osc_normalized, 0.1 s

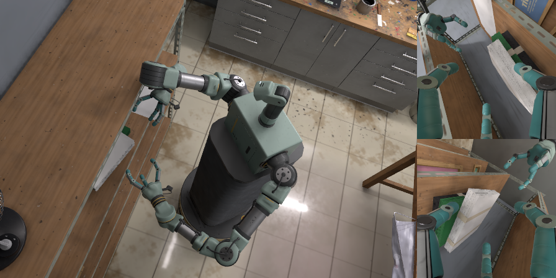R 398 -318 994, 79 41 -46, 40 22 89, 111, tips 0 -63 147, 55 31 146, -55 32 146. L 514 -101 962, 6 -99 -15, 2 15 -99, 111, tips 0 63 147, 55 -32 147, -55 -31 146. Camera 685 404 2428, -31 -32 -89, -88 45 15

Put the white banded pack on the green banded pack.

done
